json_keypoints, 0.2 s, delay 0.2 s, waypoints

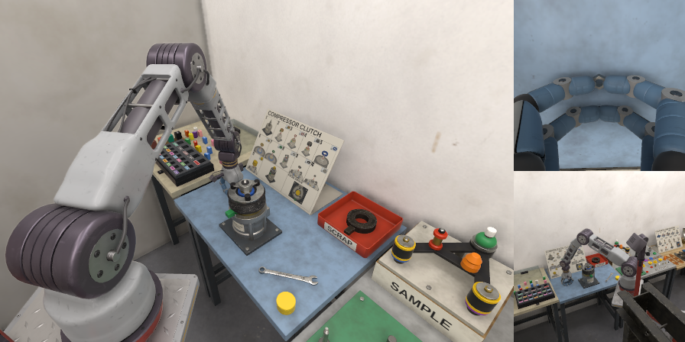R 847 -121 -3, 0 1 -100, 76 65 1, 8, tips 18 -12 130, 18 12 130, -18 5 130, -18 -6 129. Base. Camera -16 -313 709, 82 9 -56, 7 -100 -6
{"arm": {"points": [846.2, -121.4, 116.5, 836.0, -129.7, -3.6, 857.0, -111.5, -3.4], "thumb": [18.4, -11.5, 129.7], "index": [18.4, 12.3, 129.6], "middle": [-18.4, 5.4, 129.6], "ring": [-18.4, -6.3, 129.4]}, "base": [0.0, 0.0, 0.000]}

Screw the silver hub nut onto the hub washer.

{"arm": {"points": [845.8, -120.8, 117.5, 839.0, -127.2, -2.6, 854.1, -114.0, -2.4], "thumb": [18.4, -5.7, 127.1], "index": [18.4, 2.6, 125.0], "middle": [-18.4, -3.7, 124.4], "ring": [-18.4, 2.6, 124.4]}, "base": [-0.2, -0.2, 0.000]}
